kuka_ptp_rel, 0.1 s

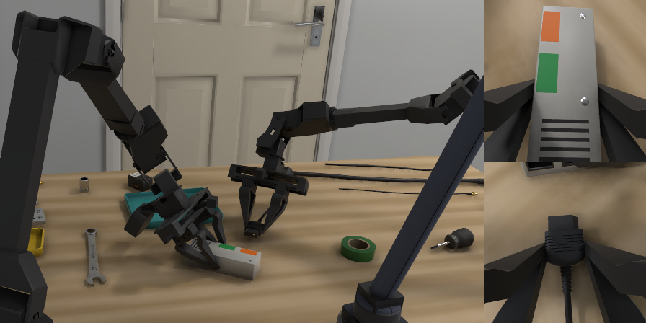R joints 48 51 56 38 77 81, 338 26 23, -46 40 -79, 67 74 -2, 30. L joints 40 21 114 50 57 56, 263 130 15, -42 -49 -77, -76 65 0, 42. Camera -527 455 535, 85 -38 -37, -38 -92 8

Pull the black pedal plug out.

R: GRIP(19.9)
L: GRIP(56.8)
